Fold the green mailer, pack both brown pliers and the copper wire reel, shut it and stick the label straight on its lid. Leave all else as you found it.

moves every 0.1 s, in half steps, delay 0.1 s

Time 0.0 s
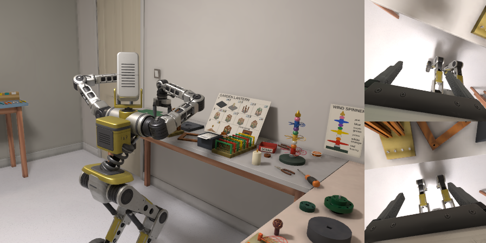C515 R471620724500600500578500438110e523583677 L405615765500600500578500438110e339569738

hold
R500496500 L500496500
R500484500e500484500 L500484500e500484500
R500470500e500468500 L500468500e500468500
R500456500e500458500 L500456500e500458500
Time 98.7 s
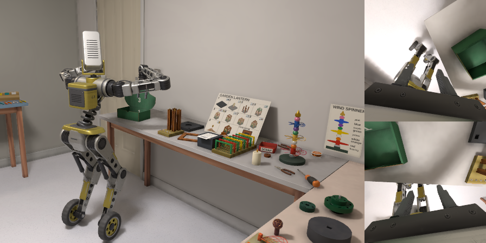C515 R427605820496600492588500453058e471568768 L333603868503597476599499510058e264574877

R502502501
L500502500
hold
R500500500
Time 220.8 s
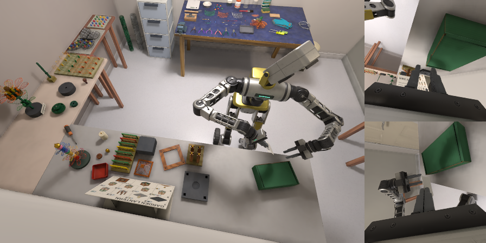C559 R619748352576560475436577491000e521727409 L655771345430571491512500401026e743757397

R525512462 L509492476
R536516445500502500500 L514490466
R543518439 L517486463
R546518436 L518486460500502500500
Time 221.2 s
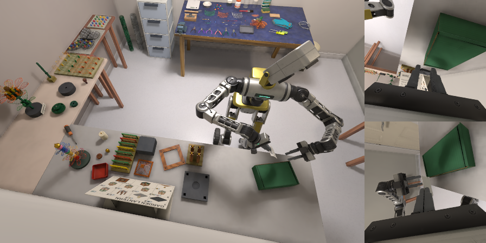C559 R624751345576560475436577492000e526728403 L657769341430571491512500401026e741757395

R547520433500502500500 L517486458
R545520434 L517486458
R543522435500502500500 L518484460
R541530440 L516486461
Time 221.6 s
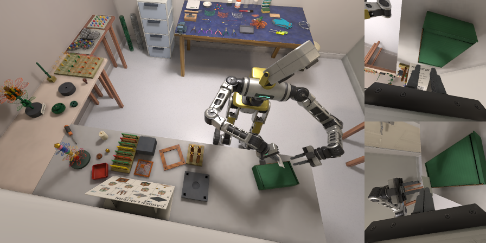C559 R634755331576560475436577492000e540730393 L661766332430571492511500401026e738756390

R535542448 L516486461
R523546467 L514488466
R509544484 L508494474
R496544495 L491514486
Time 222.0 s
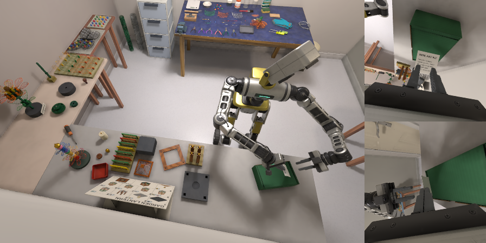C559 R642763321576560475436577493000e552735388 L664763324430571492511500401026e734755386

R487546498 L474536492
R475550496 L463546496
R467554496 L459542497
R469552496 L454542497
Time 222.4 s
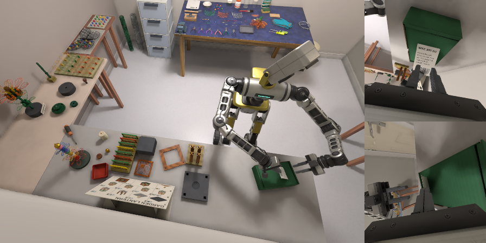C559 R639773320575560474436577493000e551741389 L660769322430571492511500401026e731758384

R478546497 L452542495
R487536498e494512506 L449540494
R494524500 L451536493500500500500
R496512499 L461530496
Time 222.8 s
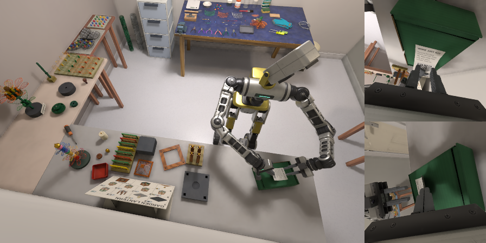C559 R634784319576560474436577493000e549747391 L648779321430571492511500401026e724763381

L473524496
L487514500
R500498500
hold
